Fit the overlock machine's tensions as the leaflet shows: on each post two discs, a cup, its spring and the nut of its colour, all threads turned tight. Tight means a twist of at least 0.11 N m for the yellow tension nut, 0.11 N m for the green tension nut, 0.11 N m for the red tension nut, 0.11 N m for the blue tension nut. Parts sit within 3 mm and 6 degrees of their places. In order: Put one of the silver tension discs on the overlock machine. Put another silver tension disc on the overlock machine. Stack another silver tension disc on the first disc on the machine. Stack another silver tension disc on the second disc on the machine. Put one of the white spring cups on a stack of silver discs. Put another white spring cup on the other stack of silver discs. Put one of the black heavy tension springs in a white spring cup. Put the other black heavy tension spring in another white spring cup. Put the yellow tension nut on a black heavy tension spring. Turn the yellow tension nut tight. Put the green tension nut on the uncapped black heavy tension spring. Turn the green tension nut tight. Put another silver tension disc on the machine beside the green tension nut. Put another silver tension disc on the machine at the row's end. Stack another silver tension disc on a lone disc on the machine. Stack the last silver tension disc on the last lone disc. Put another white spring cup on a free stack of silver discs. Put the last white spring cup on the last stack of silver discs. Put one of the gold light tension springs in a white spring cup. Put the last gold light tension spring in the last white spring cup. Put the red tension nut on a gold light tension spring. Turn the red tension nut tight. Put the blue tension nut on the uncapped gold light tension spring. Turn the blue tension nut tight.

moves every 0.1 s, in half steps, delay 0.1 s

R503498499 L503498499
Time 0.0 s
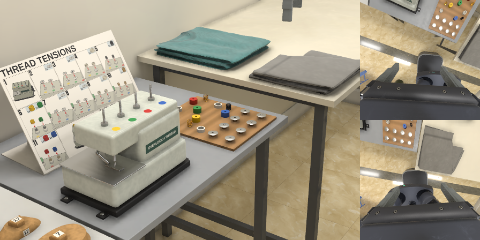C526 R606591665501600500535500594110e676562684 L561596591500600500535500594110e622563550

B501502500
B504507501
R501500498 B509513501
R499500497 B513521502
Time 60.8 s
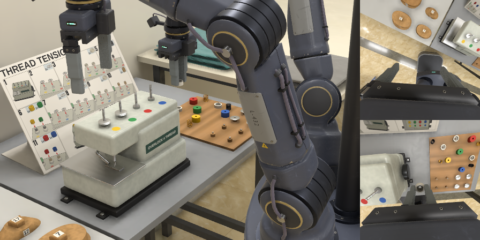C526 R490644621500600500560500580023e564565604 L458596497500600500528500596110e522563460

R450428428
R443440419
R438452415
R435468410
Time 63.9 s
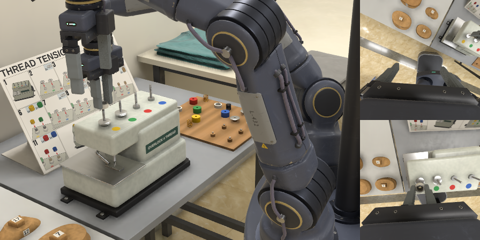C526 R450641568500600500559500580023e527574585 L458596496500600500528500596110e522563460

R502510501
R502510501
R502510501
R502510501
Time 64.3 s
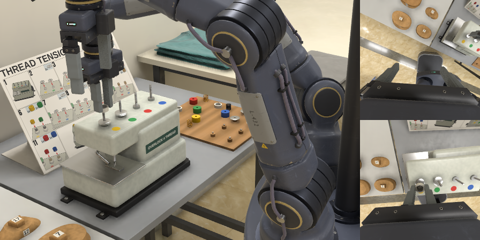C526 R450643568500600500559500580023e526574585 L458596496500600500528500596110e522563460

R502508501
R502508501
R503510499
R503510499
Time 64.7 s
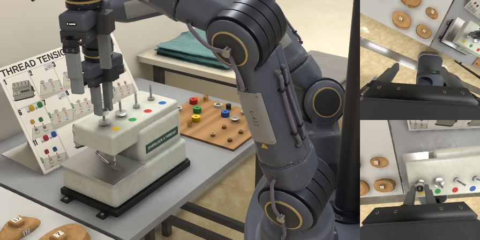C526 R450645568500600500559500580023e526575585 L458596496500600500528500596110e522563460

R502510501e497504509
R502510501
R502510501
R503508499
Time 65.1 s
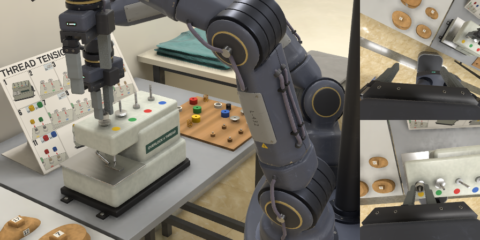C526 R450648568500600500560500580023e525575586 L458596496500600500528500596110e522563460

R502506501500500500511
hold
R502500501
hold
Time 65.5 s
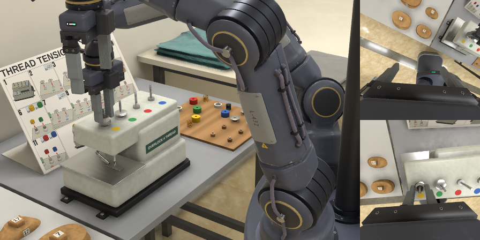C526 R450649568500600500560499580034e525575586 L458596496500600500528500596110e522563460

hold
hold
R502486501
R504472501
R505448504
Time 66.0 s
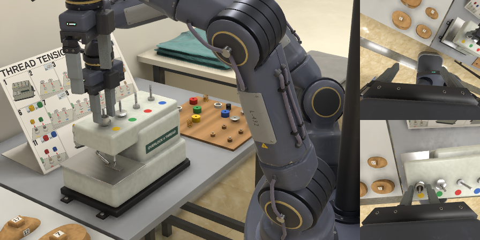C526 R450647568500600500560500580034e526575586 L458596496500600500528500596110e522563460

R509432516
R521438548
R533460583
R541474603
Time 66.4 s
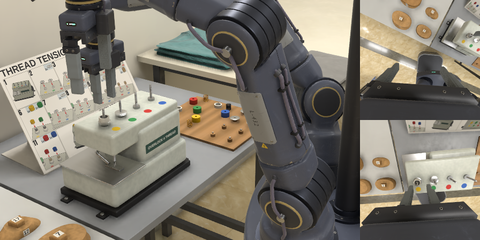C526 R454635577500600500559500580034e531572590 L458596496500600500528500596110e522563460

R542482605
R542490605
R542498605
R542510605
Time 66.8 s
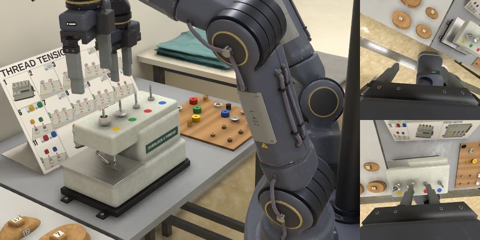C526 R461632596500600500559500580034e541569598 L458596496500600500528500596110e522563460

R541520603
R540530600
R539540597
R539552591
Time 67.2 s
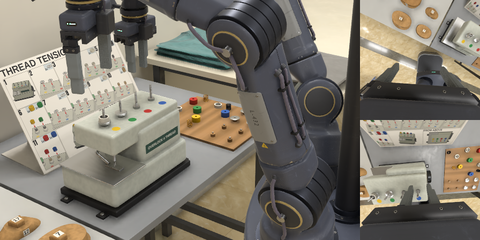C526 R470639620500600500559500580034e547569605 L458596497500600500528500596110e522563460

R538558589
R533564583
R532572580
R532574576
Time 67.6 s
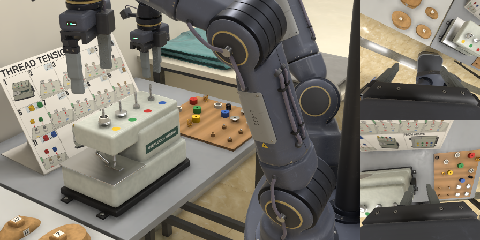C526 R477651636500600500559500580034e548572610 L458596497500600500528500596110e522563460

R532574576
R531576578
R531574578
R531574578
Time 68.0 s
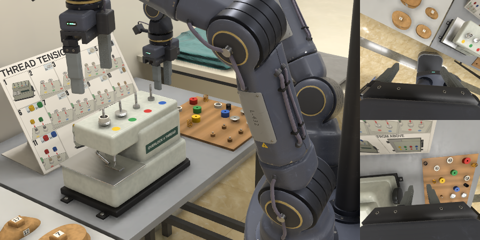C526 R483667652501600500559500580034e545577618 L458596497500600500528500596110e522563460

R530574573
R524572556
R516568538
R508552518
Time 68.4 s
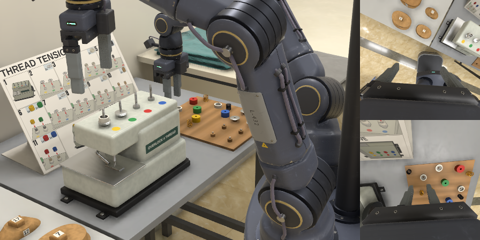C526 R489685667500600499559500580034e541585625 L458595497500600500528500596110e522563460

R504530506
R503514499
R503506499
R501502498
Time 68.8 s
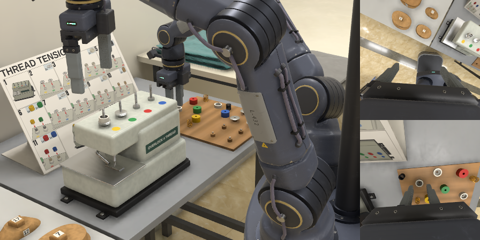C526 R489689668500600500559500580034e540587627 L458595497500600500528500596110e522563460

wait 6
R501498498
hold
hold
R499504497
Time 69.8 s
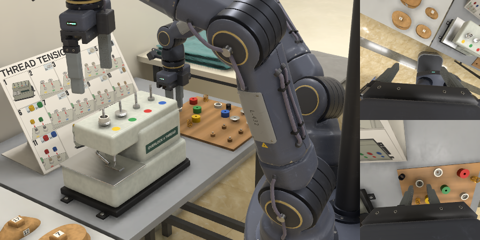C526 R489690668500600500560500580034e540587627 L458596497500600500528500596110e522563460

R499512497
R501524498
R503532499
R503530499
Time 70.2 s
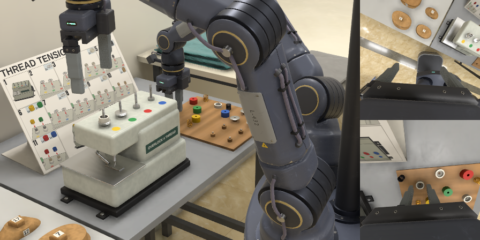C526 R489694667500600500560500580034e538589628 L458596497500600500528500596110e522563460

R501520498
R501508498
hold
hold
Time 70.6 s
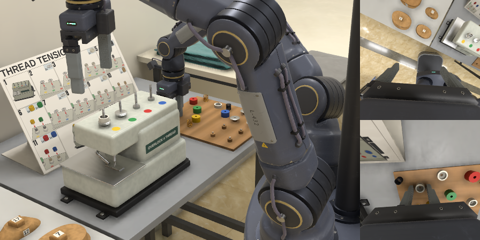C526 R489697667500600500560500580034e538591628 L458595497500600500528500596110e522563460

R500498500500500500482
hold
R501498498
hold
hold
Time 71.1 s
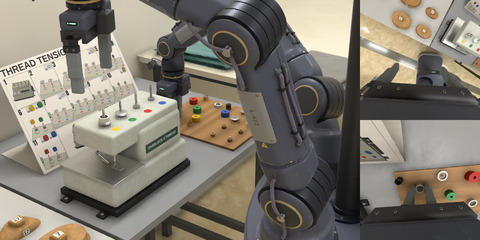C526 R489697667500600500560500580024e537591628 L458596497500600500528500596110e522563460

hold
hold
R503498499502500501490
hold
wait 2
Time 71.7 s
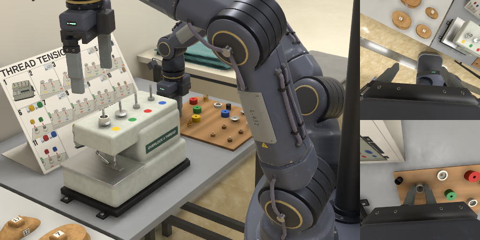C526 R489697667500600500560499580023e538590628 L458596497500600500528500596110e522563460

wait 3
R500488500
R501472498
R498448493
R497430484
R491416467
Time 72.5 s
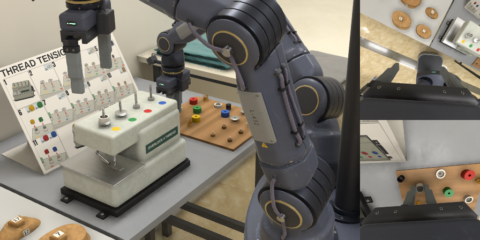C526 R488690667500600501560499580023e540586625 L458595497500600500528500596110e522563460

R485408449
R482410440498500499500
R481410435
R481414435
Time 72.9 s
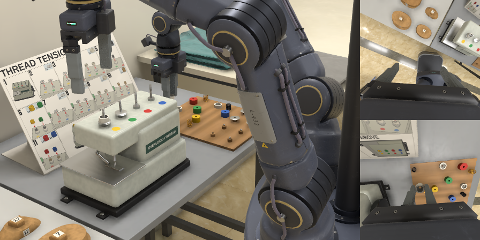C526 R485672656500600500560500580023e545577617 L458596497500600500528500596110e522563460

R478412432
R478418432
R476420427
R476428421
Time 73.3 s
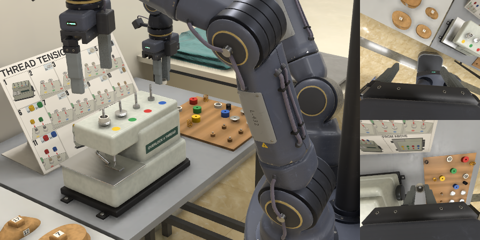C526 R480654642500600500560500580023e549571610 L458596497500600500528500596110e522563460

R476436416
R471444410
R469452405
R468464401
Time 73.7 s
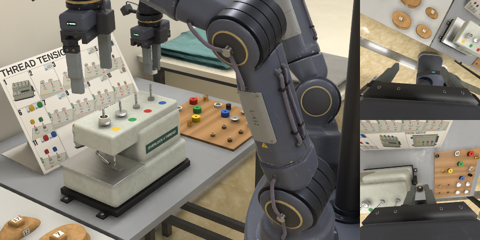C526 R474641625500600500560500580023e549568605 L458596497500600500528500596110e522563460

R468472396
R467482398
R466488396
R466494396e466506477
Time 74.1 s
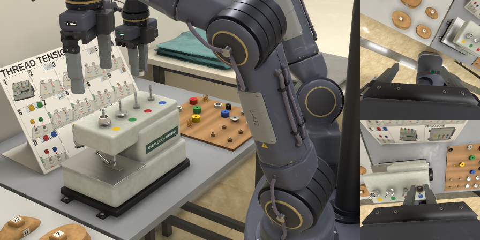C526 R466636601500600500560499580023e544568599 L458596497500600500528500596110e522563460

R468498396e465508474
R473502411
R478506426
R487512455
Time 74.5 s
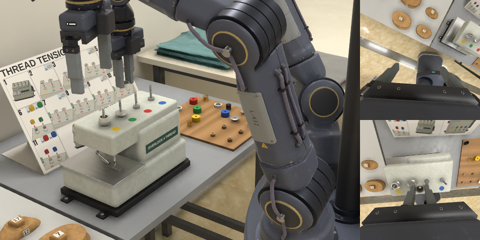C526 R460636582501600500560499580023e537570593 L458596496500600500528500596110e522563460

R495516479
R501512496
R500506500
R502502501
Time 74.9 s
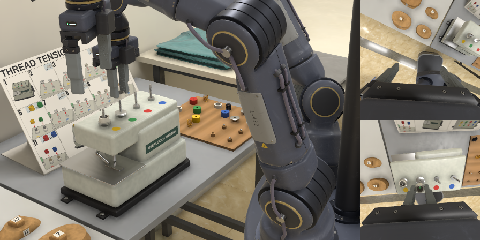C526 R459639579500600500560500580023e535570592 L458596496500600500528500596110e522563460

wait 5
R502500501
hold
hold
hold
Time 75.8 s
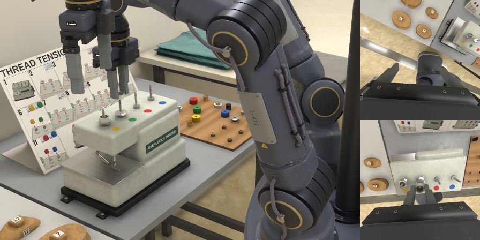C526 R459639579500600500560500580023e535570592 L458596496500600500528500596110e522563460

R502500501
R502502501
R501506503
R502508501
R502508501
R502508501
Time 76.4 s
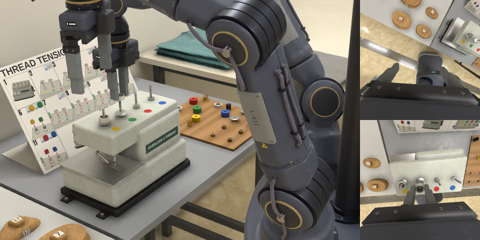C526 R459641579500600500559500580023e535570592 L458596496500600500528500596110e522563460

R502510501
R503510499
R503508499
R502508501
